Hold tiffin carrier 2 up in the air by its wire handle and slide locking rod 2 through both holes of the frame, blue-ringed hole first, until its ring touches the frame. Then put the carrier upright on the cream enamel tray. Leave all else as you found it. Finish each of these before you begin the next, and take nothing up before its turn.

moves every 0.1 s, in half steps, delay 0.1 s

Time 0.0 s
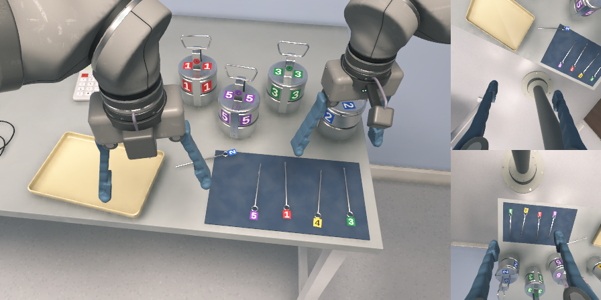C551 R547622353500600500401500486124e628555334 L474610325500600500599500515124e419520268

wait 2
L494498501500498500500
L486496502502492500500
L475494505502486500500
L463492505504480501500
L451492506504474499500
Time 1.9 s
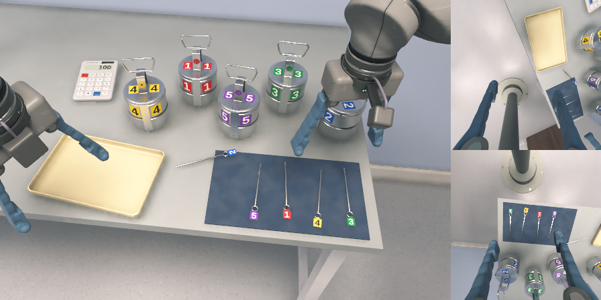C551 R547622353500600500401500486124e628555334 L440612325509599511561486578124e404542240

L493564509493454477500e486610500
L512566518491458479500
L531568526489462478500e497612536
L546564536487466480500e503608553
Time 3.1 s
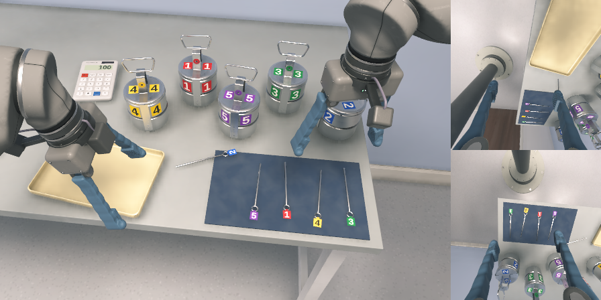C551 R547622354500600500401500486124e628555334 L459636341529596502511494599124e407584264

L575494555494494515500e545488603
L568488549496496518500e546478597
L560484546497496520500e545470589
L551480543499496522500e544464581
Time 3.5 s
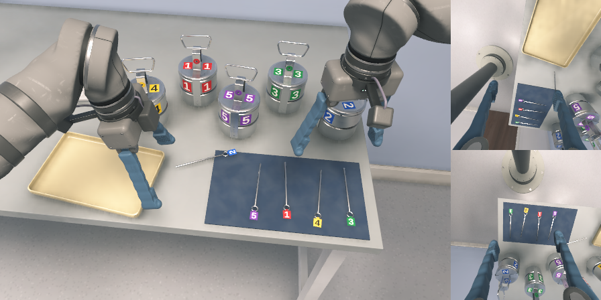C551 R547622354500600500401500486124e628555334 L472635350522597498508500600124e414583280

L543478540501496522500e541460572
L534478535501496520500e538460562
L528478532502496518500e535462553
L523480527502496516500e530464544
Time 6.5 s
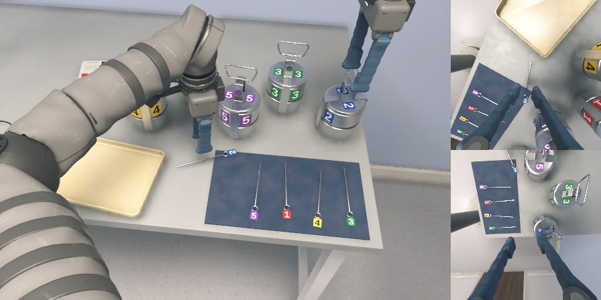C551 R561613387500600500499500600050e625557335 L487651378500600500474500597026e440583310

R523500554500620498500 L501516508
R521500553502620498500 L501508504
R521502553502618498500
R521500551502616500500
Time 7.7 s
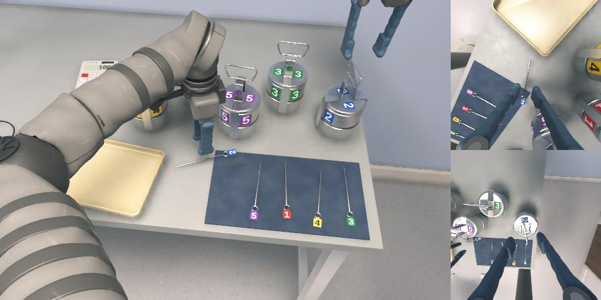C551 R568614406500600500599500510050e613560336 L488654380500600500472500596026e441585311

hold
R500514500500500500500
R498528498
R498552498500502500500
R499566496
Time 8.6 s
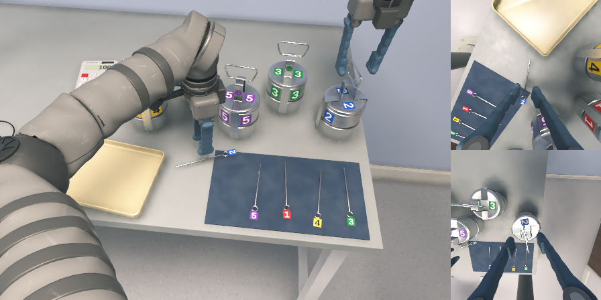C551 R568624405500600500600500509050e614567336 L488654380500600500472500596026e441585311

hold
R500502500500500500460
R500502500500500500460
R500500500500500500460
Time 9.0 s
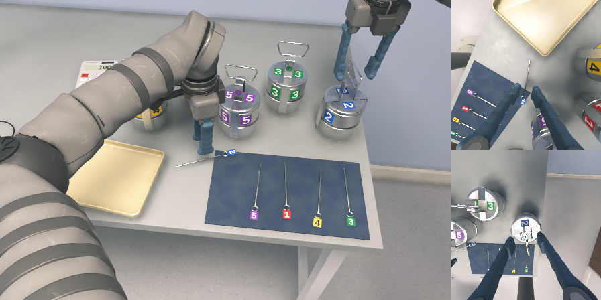C551 R568627405500600500600500509050e614569336 L488654380500600500472500596026e441585311

hold
R500500500500500500460
R500500500500500500479
hold
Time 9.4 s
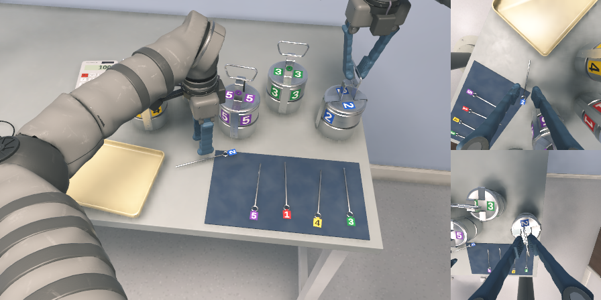C551 R568627405500600500600500509010e614569336 L488654380500600500472500596026e441585311

hold
hold
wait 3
R500492500
R498482498
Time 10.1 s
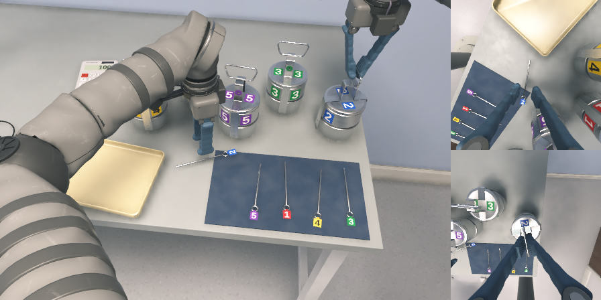C551 R568627405500600500600500509000e614569336 L488654380500600500472500596026e441585311

R493472493500502500500
R488464486500506500500
R477456475500510500500
R467450463500514500500
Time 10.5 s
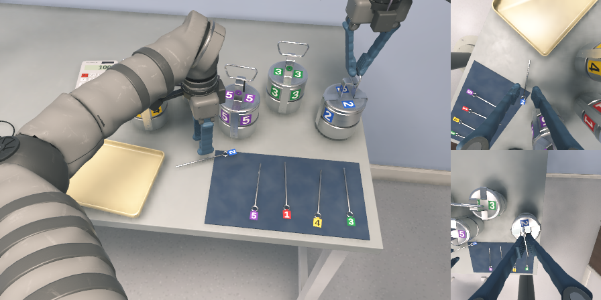C551 R567624404500600500600500508000e614567336 L488654380500600499472500596026e441585311

R455446447500518500500
R442446434500522500500
R430450420500528500500
R421456409498532500500e496482499
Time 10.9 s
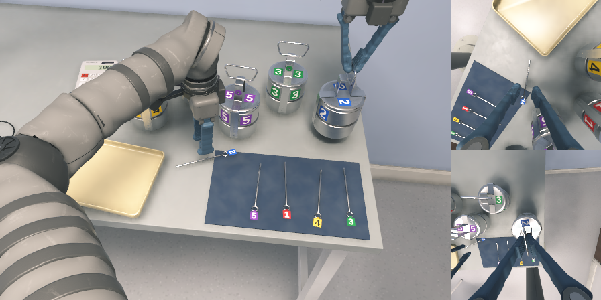C551 R561617398500600501600500499000e616564336 L488654380500600499472501596026e441585311

R413464399498536502500
R409468395498538502500e480486499
R407472395498538502500e472486500
R409472395498538500500
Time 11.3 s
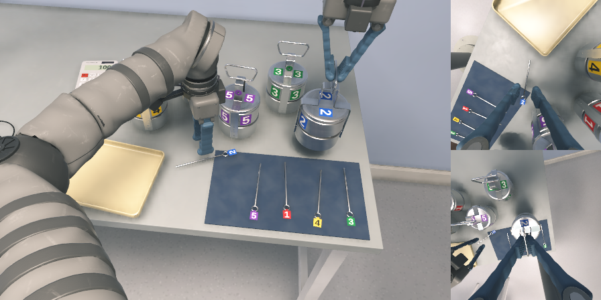C551 R548611383500600501598500480000e615563336 L488654380500600499472501596026e441585311

R416476404498534500500
R425478415498530500500
R437482429498526500500
R447484440500522500500e470488498
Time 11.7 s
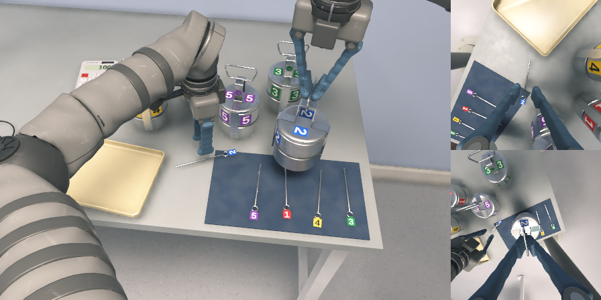C551 R535607368500600500593500462000e609561336 L488654380500600499472501596026e442585311

R462488455500516500500e478486497
R472490466500510500500e484488498
Re490494499
R491496491
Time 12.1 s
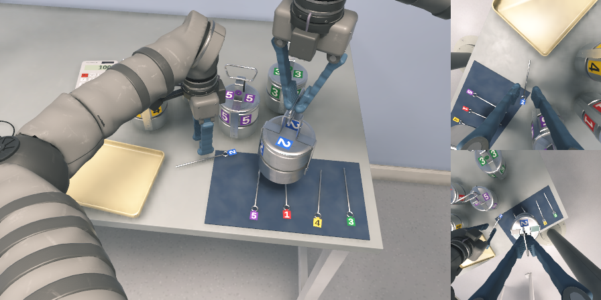C551 R528605360500600500588500453000e605559336 L488654380500600499472500596026e442585311

R496496497500502502500
hold
hold
R500498500500500500500
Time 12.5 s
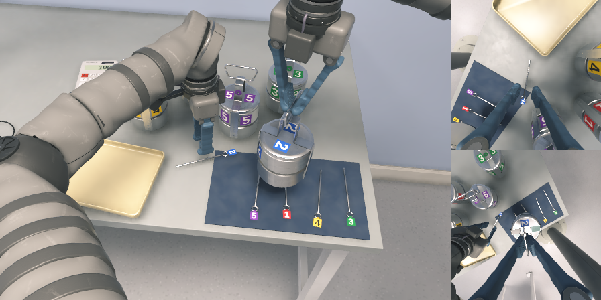C551 R526605358500600500588500452000e604559336 L488654380500600500472500596026e441585311

L500502500500500500487
L500518500502500498500
L500538500
L500558498503500496500
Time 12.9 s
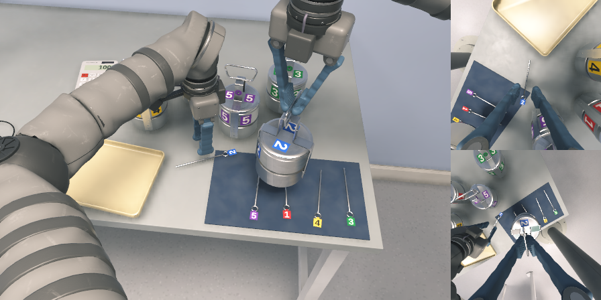C551 R526605358500600500588500452000e604559336 L488655380500600500472500596026e441585311

L502570498501500496500
L502564500501500496500
L502554500
L500538500
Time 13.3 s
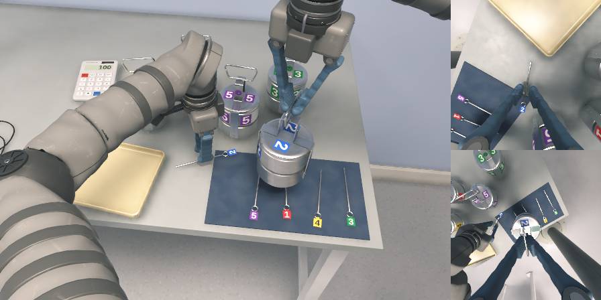C551 R526605358500600500588500452000e604559336 L488664380502600500472500596013e442590310

L500526500
hold
hold
hold
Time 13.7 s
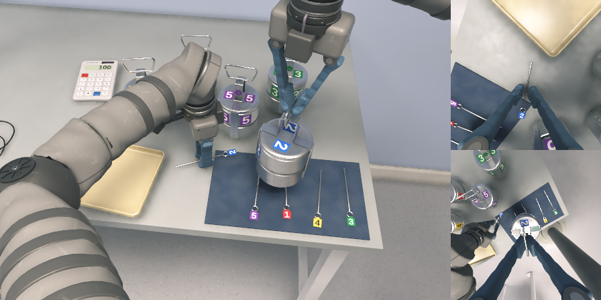C551 R526605358500600500588500452000e604559336 L488668380502600500472500596013e443593309

L500508498500500500494
L500508498500500500494
L500508498500500500494
hold
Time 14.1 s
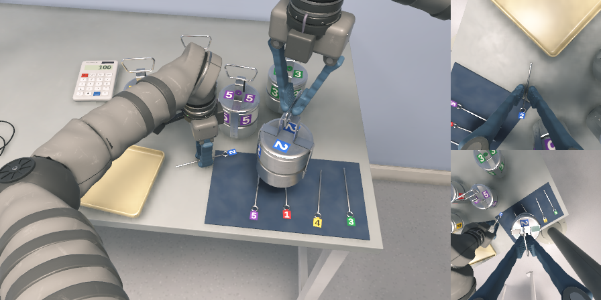C551 R526605358500600500588500452000e604559336 L488669380502600501472500596004e443593309

L500506498500500498495
L500500498
L500494498
L500488498
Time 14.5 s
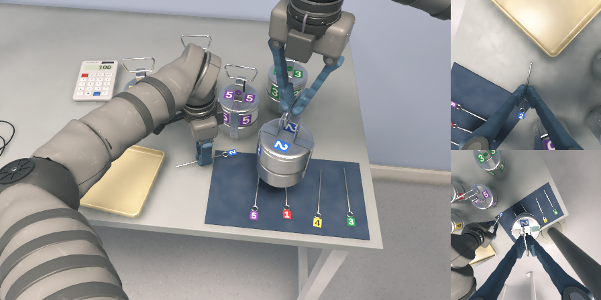C551 R526605358500600500588500452000e604559336 L488669380503600501472500596002e443593309

L500488498
L500486500
hold
hold
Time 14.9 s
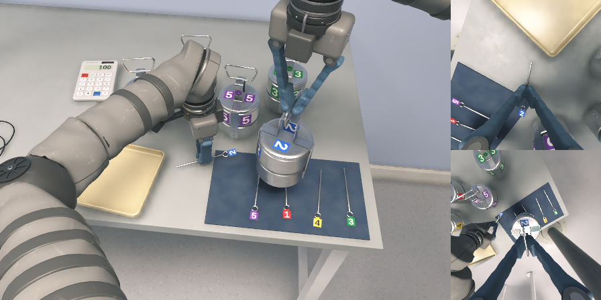C551 R526605358500600500588500452000e604559336 L488667380503600501472500596000e442592309

hold
hold
R504498503500494500500 L502500500500500502522
R508498503500484500500 L506500501
R515498508500468500500 L512498504
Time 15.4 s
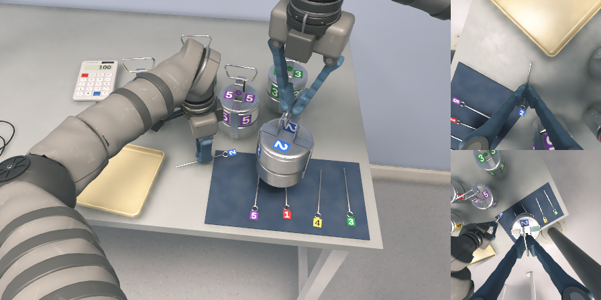C551 R526605358500600500588500452000e604559336 L488666380503600501472500596000e442592309

R522498513500454500500 L518498504
R530498518500436500500 L523498507
R537498523500422500500 L529498508500500502500
R543498524500410500500 L533498510
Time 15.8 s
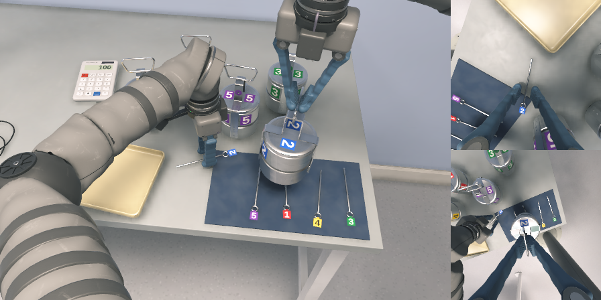C551 R529605360500600500596500472000e607558336 L490666381502600501472500596022e444591311

R547498526500404500500 L533496510500502502500
R547496526500400500500 L531498510500502502500
R549498529500398500500 L527498508
R549496529500398500500e539482497 L520500505
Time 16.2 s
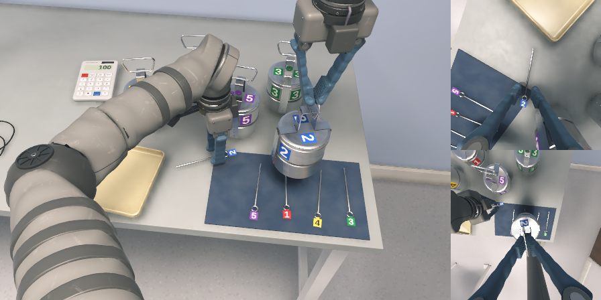C551 R536605364500600500598500521000e613554335 L495666382501600500472500596022e448591313

R549498529500398500500e539484495 L516498504500500502500
R549498529500398500500
R547498528500398500500
R547496528500400500500
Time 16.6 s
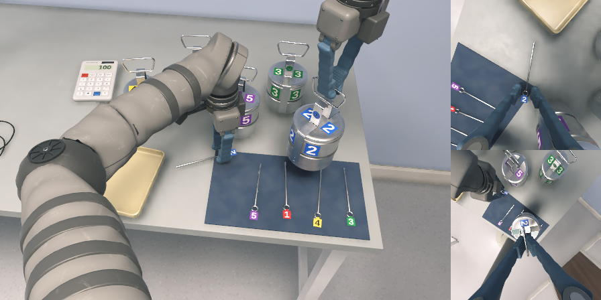C551 R544605369500600500572500569000e619551335 L498666383500600500472500596022e450591315

R545498526500404500500 L500500500
R539496523500414500500
R534498519500428500500
R524498515500444500500
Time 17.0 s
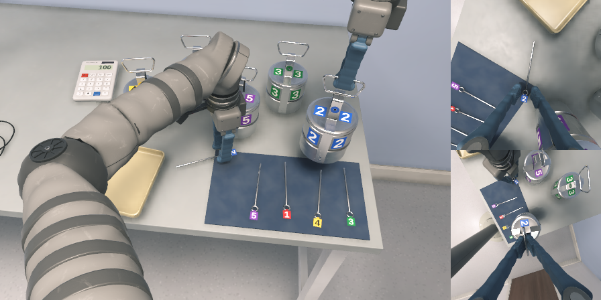C551 R551605373500600500528500596000e624547334 L498665383500600500472500596022e451591315

R519498511500460500500
R511498506500476500500
R506498503
hold
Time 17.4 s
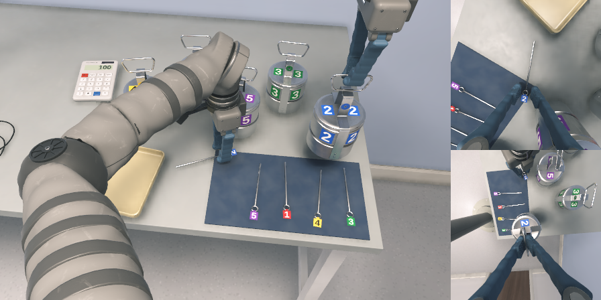C551 R554605375500600500502500600000e626546333 L498665383500600500472500596022e451591315

hold
hold
L500504500
L500508500
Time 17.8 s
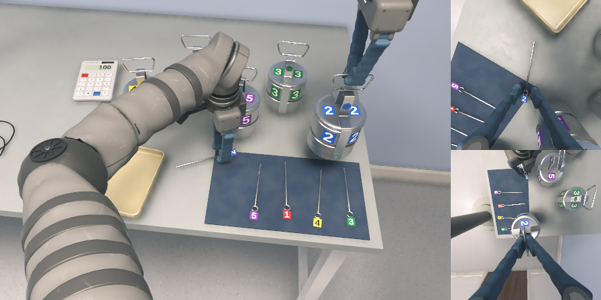C551 R554605375500600500500500600000e626546333 L498665383500600500472500596022e451591315

L500514500
L500516500e504516497
L500516500
L500514498500500500488
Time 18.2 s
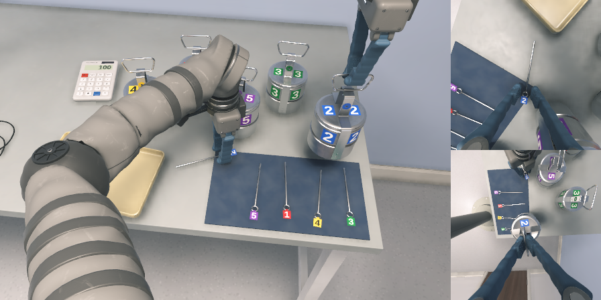C551 R554605375500600500500500600000e626546333 L498667383500600500472500596022e451592315

L500512498
hold
hold
L500508498498502500500
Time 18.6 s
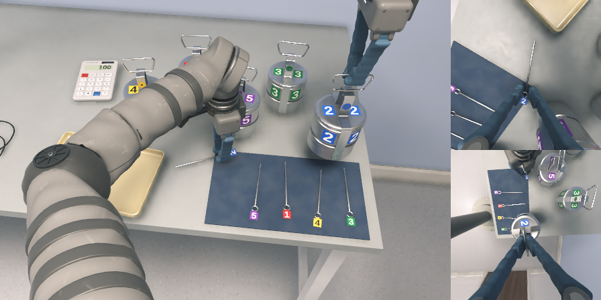C551 R554605375500600500500500600000e626546333 L498668383500600501472499596011e451593314

L501502492498506500500
L500494482498516500500
L502492454498544500500
L502490426500574500500
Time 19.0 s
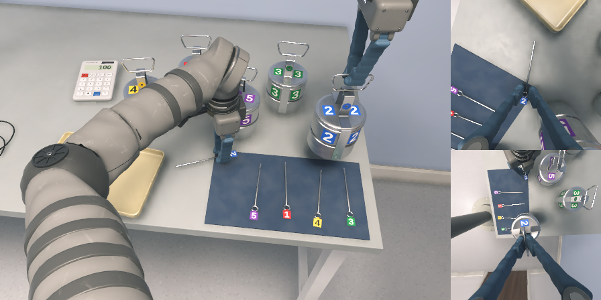C551 R554605375500600500500500600000e626546333 L498667382500600500477500597010e451593314

L501492401500600500500
L503496387500612498500
L504500396498600498500
L504500428498566500500
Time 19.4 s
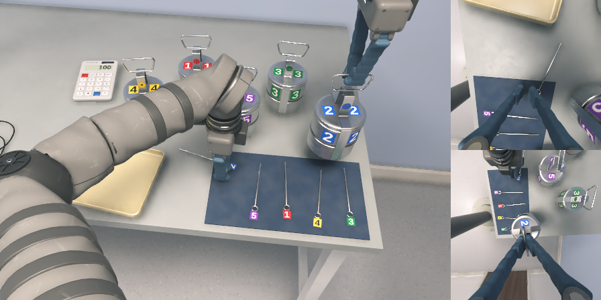C551 R554605375500600500500500600000e626546333 L499666367500600501527499596010e441590310

hold
L500500488498512500500
hold
hold
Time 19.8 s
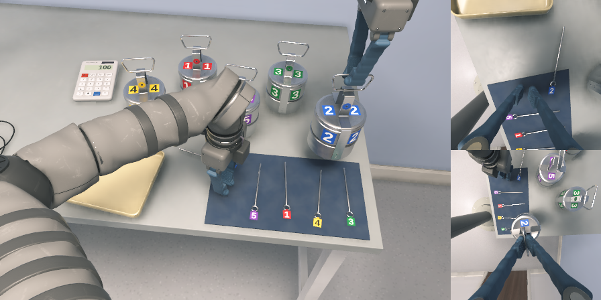C551 R554605375500600500500500600000e626546333 L499666361500600501547500589010e437588307

hold
L492492517500498500500
L481484536
L470480561500494500500
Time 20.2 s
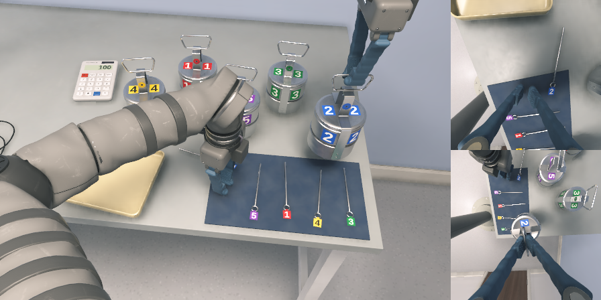C551 R554605375500600500500500600000e626546333 L498666362500600500546500589010e437588307

L459484577500494500500
L454490589500492500500
L454498591500492500500
L462506572
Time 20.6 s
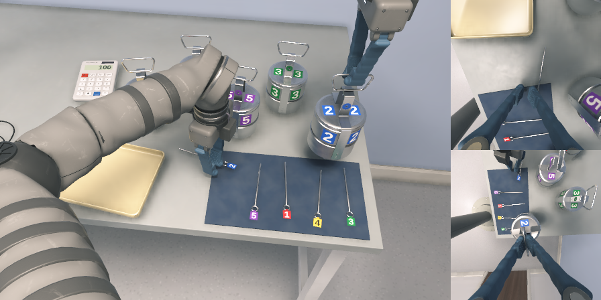C551 R554605375500600500500500600000e626546333 L492664373500600500543500590010e439585309

L473512551502496502500
L484518528
L492522513502498500500
L497524504
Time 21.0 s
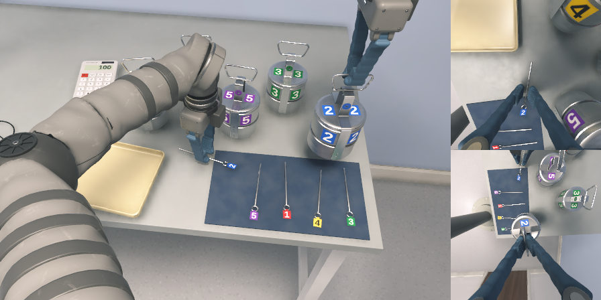C551 R554605375500600500500500600000e626546333 L488665381500600499541500591010e444585312

L500520500
L500514500
L500508500
hold
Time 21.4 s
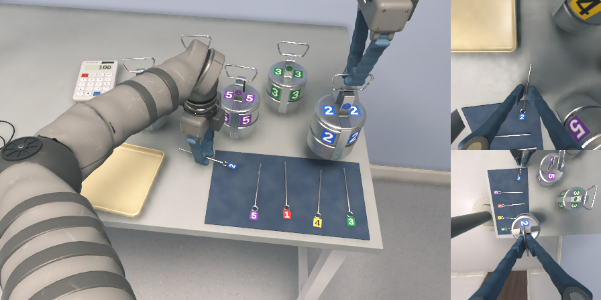C551 R554605375500600500500500600000e626546333 L488668382500600500541500591010e444587312

hold
L500504498500500500497
L499504494
L496506481500502500500
L494506467500504500500
L493504451500508500500
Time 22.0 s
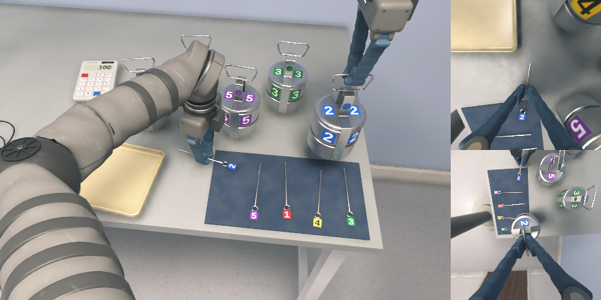C551 R554605375500600500500500600000e626546333 L488669381500600500541500591003e444587312

L490504440498508500500
L489506434498510500500
L489506432498510502500
L489506432498510502505
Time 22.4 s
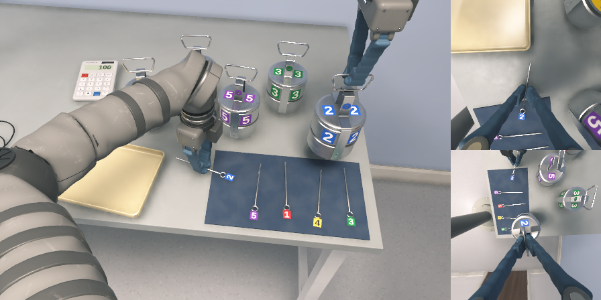C551 R554605375500600500500500600000e626546333 L487668374500600501545499589002e438587308

L489506430498508502500e459506460
L488508428498508500500
L489510432496508499504
L492510440496508499500
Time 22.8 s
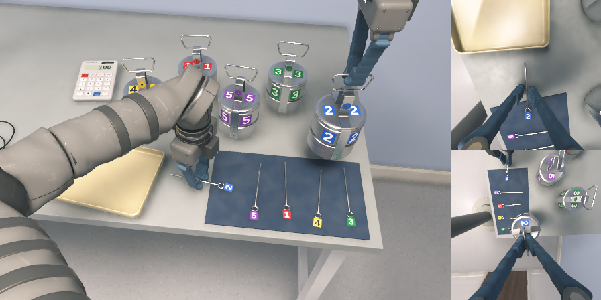C551 R554605375500600500500500600000e626546333 L485668365500600502548499588009e431587302

L494506455
L496506469498504500500
hold
hold
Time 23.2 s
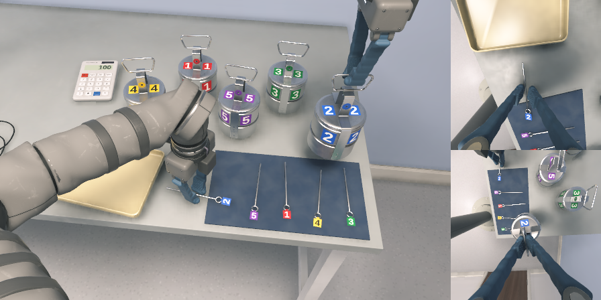C551 R554605375500600500500500600000e626546333 L484669356500600501552499586005e427587297

hold
hold
hold
hold
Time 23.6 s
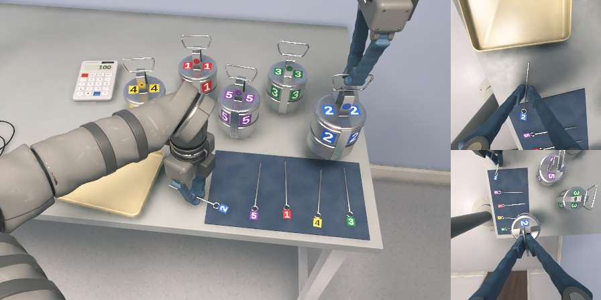C551 R554605375500600500500500600000e626546333 L484669356500600501552499585004e426587297

L499504492498506500500
L498504488498514500500
L493504477498526500500
L490504468500536500500
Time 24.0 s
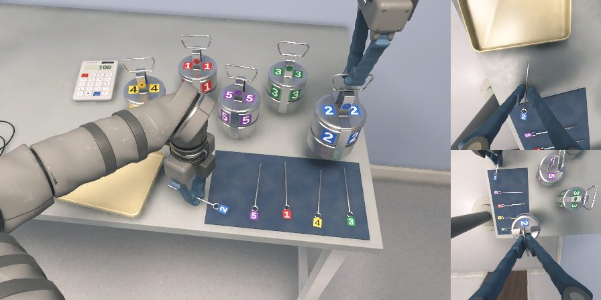C551 R554605375500600500500500600000e626546333 L484669355500600500554499584005e426587297

L489504464500544500500
L489504464500548500500
L488504468500548500500
L488504472498548500500
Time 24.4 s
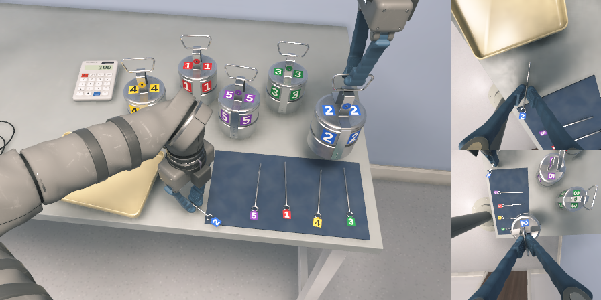C551 R554605375500600500500500600000e626546333 L482669351500600501568500573004e423585294

L489504476498550500500
L489504478498550502500
L490504481500550500500
L490504483500546500500
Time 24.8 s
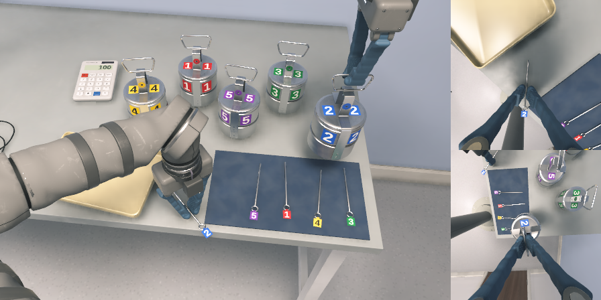C551 R554605375500600500500500600000e626546333 L481669348500600500585500553003e421583292

L492504487500540500500
L493504489500530500500
L497504494500520500500
hold
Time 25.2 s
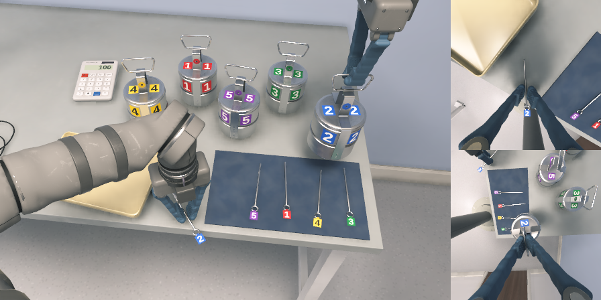C551 R554605375500600500500500600000e626546333 L480669345500600501596500529005e420581291

L498506498
hold
hold
L497506496498502500500
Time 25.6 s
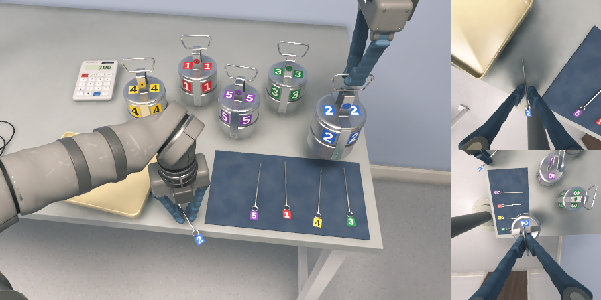C551 R554605375500600500500500600000e626546333 L479669345500600501597500525005e419581290

L495506493498504502500
L493506489498508502500
L493506489500508502500
L495506489500508500500
